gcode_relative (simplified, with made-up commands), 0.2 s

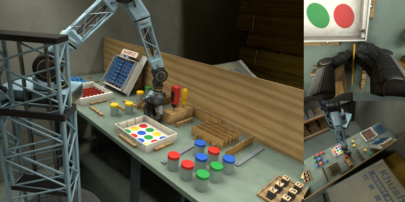R 294 -503 26, 6 6 -100, 72 69 8, 16, tips 0 -21 176, 30 18 178, 0 18 178, -30 19 178. Base. Camera -1079 -597 672, 93 7 -37, 10 -99 6

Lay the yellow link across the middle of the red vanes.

G91 G1 X0.0 Y-0.2 Z-1.3 A0.0 B0.0 C0.0 S15.4
